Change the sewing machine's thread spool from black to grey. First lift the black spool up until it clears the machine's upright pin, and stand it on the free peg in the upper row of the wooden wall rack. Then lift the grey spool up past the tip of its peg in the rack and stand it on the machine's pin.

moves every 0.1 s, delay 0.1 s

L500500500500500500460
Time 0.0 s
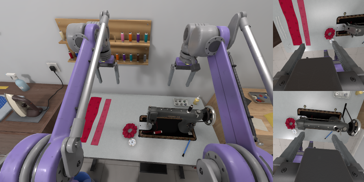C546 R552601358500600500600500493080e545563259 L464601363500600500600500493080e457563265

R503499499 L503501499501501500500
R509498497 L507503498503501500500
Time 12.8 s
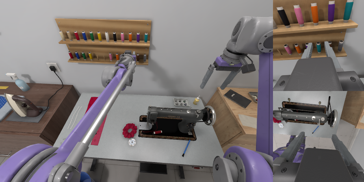C546 R586593345500600500600500493080e551562256 L492589417506524597600500494034e459560257

L542532502499506500500
L538528508499506499500
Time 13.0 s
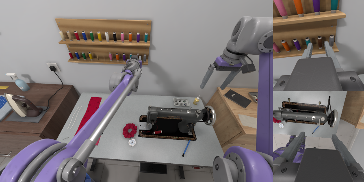C546 R586593345500600500600500493080e551562256 L501596417511524597599500489034e461561260

L529520516
L519512523500503500500
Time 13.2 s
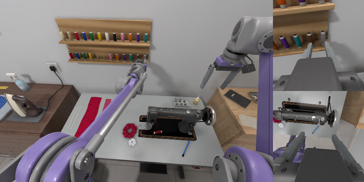C546 R586593345500600500600500493080e551562256 L509602420514524596599500485034e463563264

L511506527
L506502528
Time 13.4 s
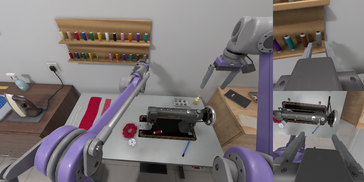C546 R586593345500600500600500493080e551562256 L513604425516524596599500484034e465566269

L503500523
L502500516
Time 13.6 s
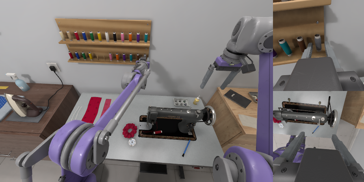C546 R586593345500600500600500493080e551562256 L514604431516524596599500483034e467569274

L501499508
hold
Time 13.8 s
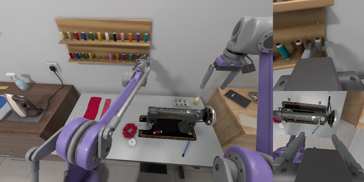C546 R586593345500600500600500493080e551562256 L514604434516524596599500483034e468571277

hold
hold
L500500500500500500466
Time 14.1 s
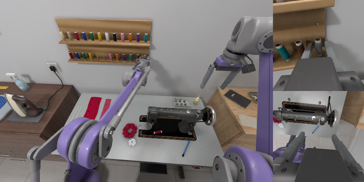C546 R586593345500600500600500493080e551562256 L514604434516524596599500483034e468572278

hold
hold
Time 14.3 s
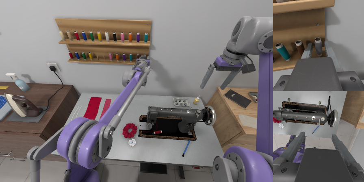C546 R586593345500600500600500493080e551562256 L514604434516524596599500483027e468572278

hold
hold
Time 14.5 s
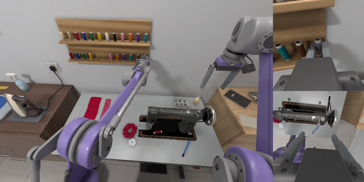C546 R586593345500600500600500493080e551562256 L514604434516524596599500483017e468572278

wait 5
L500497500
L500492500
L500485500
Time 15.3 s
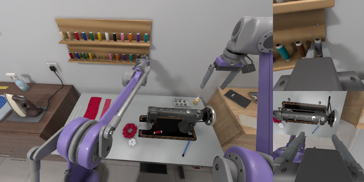C546 R586593345500600500600500493080e551562256 L514603434516524596599500483017e468572278

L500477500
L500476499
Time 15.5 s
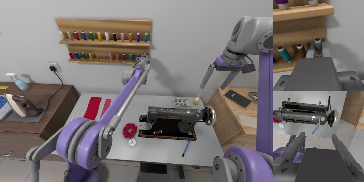C546 R586593345500600500600500493080e551562256 L514600434516524596599500483018e468571277

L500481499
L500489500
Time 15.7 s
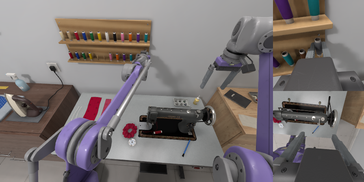C546 R586593345500600500600500493080e551562256 L514595434516525596599500483018e468571277

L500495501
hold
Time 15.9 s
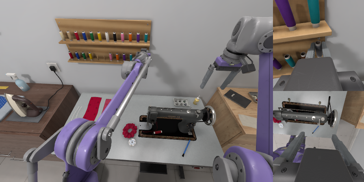C546 R586593345500600500600500493080e551562256 L514592434516524596599500483018e468571276

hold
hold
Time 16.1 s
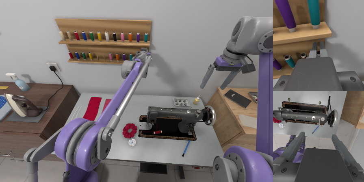C546 R586593345500600500600500493080e551562256 L514592434516524596599500483000e468571277

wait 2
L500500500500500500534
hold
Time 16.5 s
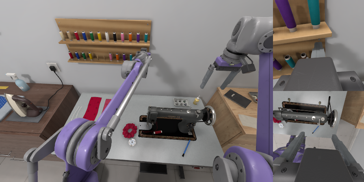C546 R586593345500600500600500493080e551562256 L514592434516524596599500483000e468571277

hold
hold
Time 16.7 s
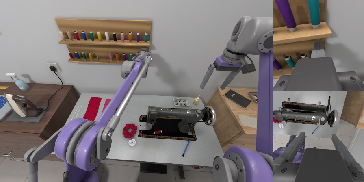C546 R586593345500600500600500493080e551562256 L514592434516524596599500483005e468571277

hold
hold
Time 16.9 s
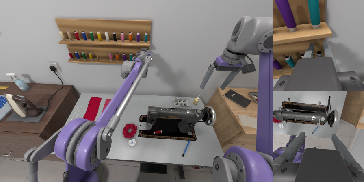C546 R586593345500600500600500493080e551562256 L514592434516524596599500483033e468571277

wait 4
L500501500
L500504500
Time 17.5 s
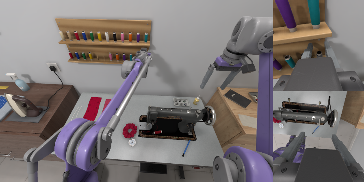C546 R586593345500600500600500493080e551562256 L514592434516524596599500483034e468571277

L500507500
L500513500
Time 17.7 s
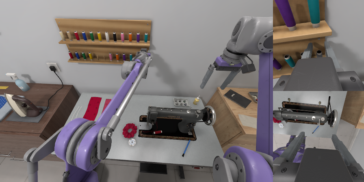C546 R586593345500600500600500493080e551562256 L514593434516524596599500483034e468571277

L500517499
L500519499
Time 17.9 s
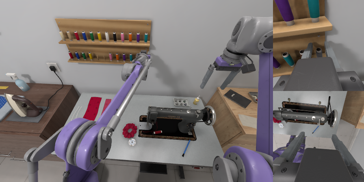C546 R586593345500600500600500493080e551562256 L514596434516524596599500483034e468571277

L500518499
L500515500
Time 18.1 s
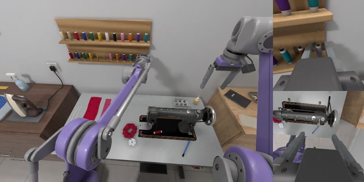C546 R586593345500600500600500493080e551562256 L514600433516524596599500483034e468571277

L500510500
L501505500
